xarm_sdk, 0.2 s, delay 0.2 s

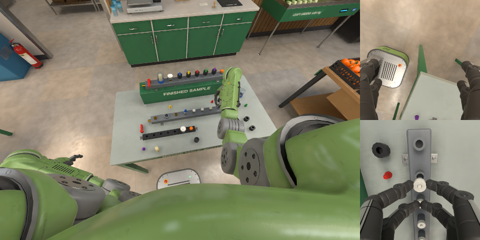R 551 -378 933, 0 0 -100, -100 0 0, 16, tips 18 -16 146, 18 16 147, -18 7 143, -18 -8 144. L 248 491 968, 0 0 -100, 94 33 0, 126, tips 18 74 147, 18 -74 147, -18 -74 147, -18 74 147. Base. Head -10 62. Camera 96 -11 1638, 46 -8 -88, -18 -98 0
right.set_servo_cartesian([551.4, -377.9, 932.7, -179.8, 0.0, -90.0])
right.set_gripper_position(111)
right.move_thumb(18.4, -16.3, 146.3)
right.move_index(18.4, 16.2, 146.9)
right.move_middle(-18.4, 7.5, 143.5)
right.move_ring(-18.4, -7.7, 143.9)
left.set_servo_cartesian([247.6, 490.7, 968.4, 179.9, 0.1, 109.5])
left.set_gripper_position(850)
left.move_thumb(18.4, 74.0, 146.6)
left.move_index(18.4, -74.1, 146.5)
left.move_middle(-18.4, -74.1, 146.5)
left.move_ring(-18.4, 74.1, 146.5)
base.move(0.0, 0.0, 0.0)
head.move(-10.3, 61.9)

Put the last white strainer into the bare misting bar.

right.set_servo_cartesian([550.6, -377.3, 902.9, -180.0, -0.4, -89.9])
right.set_gripper_position(12)
right.move_thumb(18.4, -11.8, 145.1)
right.move_index(18.4, 8.9, 144.8)
right.move_middle(-18.4, 8.9, 144.4)
right.move_ring(-18.4, -9.0, 144.3)
left.set_servo_cartesian([247.7, 490.5, 968.4, 179.9, 0.1, 109.5])
head.move(-10.4, 61.8)
